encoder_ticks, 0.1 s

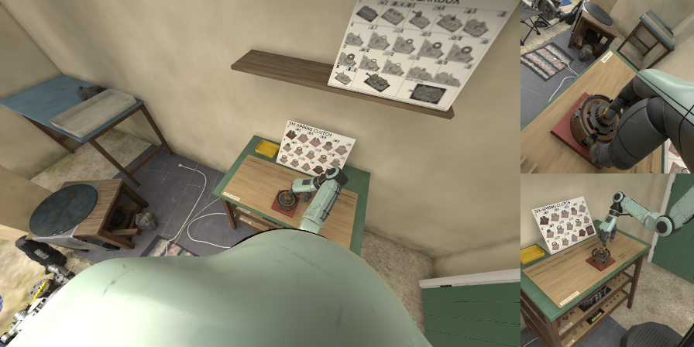R joints 10 21 77 37 -106 -97, 538 22 135, 0 0 -100, -10 99 0, 29, tips 19 22 149, 20 87 149, 8 52 89, -13 48 80. Torso joints 810. Base. Camera 55 16 966, 53 25 -81, 43 -90 0
2160,2285,2923,2464,838,940,29,19,22,149,20,87,149,8,52,89,-13,48,80,810,0,0,2048

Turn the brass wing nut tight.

2119,2284,2930,2468,853,978,29,19,21,149,20,88,150,7,52,89,-13,48,80,810,0,0,2048
